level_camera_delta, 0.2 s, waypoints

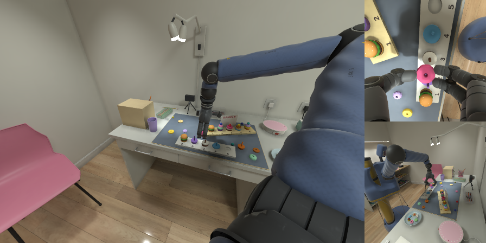R 124 446 589, -1 100 1, -29 1 -96, 32, tips 0 -28 158, 15 26 160, -15 26 160. Base. Head -37 31. Camera 535, 0 52 85, 100 0 0

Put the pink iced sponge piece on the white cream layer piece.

R512512485499502498497t500502499i500499500m500499499 B500500500 E501501
